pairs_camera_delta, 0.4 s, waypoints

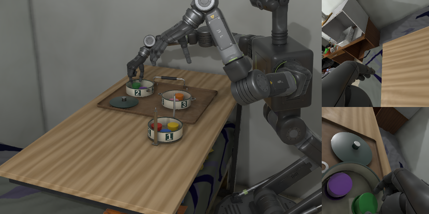R -135 -145 2209, -2 91 41, -80 23 -55, 23, tips 15 20 125, 15 73 126, 7 43 74, -10 40 66, -21 39 60. L 35 -154 1347, -1 91 41, 100 -3 8, 96, tips 15 12 123, 21 -106 124, 4 -106 125, -13 -107 122, -28 -104 102. Base. Camera 832, 1 -91 -41

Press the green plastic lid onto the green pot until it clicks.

R: position x=+0 y=+2 z=+1 grip=-21 thumb thumb_x=+0 thumb_y=+14 thumb_z=+0 index index_x=+0 index_y=-13 index_z=+0 middle middle_x=+0 middle_y=+0 middle_z=+0 ring ring_x=+0 ring_y=+0 ring_z=+0 little little_x=+0 little_y=+0 little_z=+0 | L: position x=+0 y=+0 z=+0 | base forward=+0 left=+0 turn_left=+0.0
